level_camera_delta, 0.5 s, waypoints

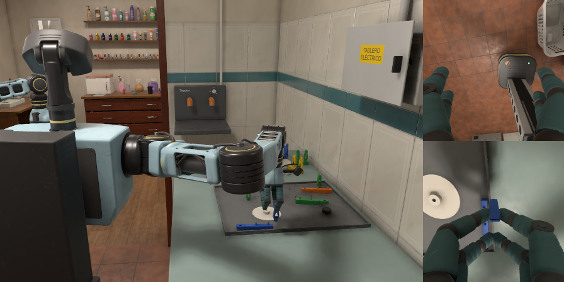R 179 481 928, 1 100 0, 3 0 -100, 5, tips 19 -9 130, 19 12 130, -19 5 129, -19 -5 129. L -628 356 1210, 0 100 0, 100 0 -10, 112, tips 19 66 131, 19 -66 131, -19 -66 131, -19 66 131. Base. Camera 582, 0 28 96, 100 1 0

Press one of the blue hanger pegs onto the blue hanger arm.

R492500502500502500495t500521489i500465477m500471479r500529479 L500500500500500500500 B500500500
